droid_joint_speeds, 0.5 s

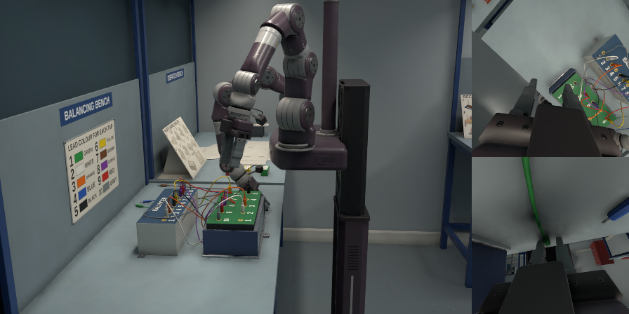R joints -20 54 46 88 30 34 -6, 174 -80 20, -65 6 -76, -9 -100 0, 22. L joints 58 -10 28 119 13 30 -33, 247 444 339, 21 14 -97, 58 -82 1, 50. Torso joints 859. Base. Camera 72 1825 696, 11 -96 -24, -99 -11 -2

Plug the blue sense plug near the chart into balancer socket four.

[0.00, -0.07, -0.01, 0.06, -0.02, 0.01, 0.02, 0.46, 0.00, 0.00, 0.00, 0.00, 0.00, 0.00, 0.00, 0.47, 0.000, 0.000, 0.000, 0.000]
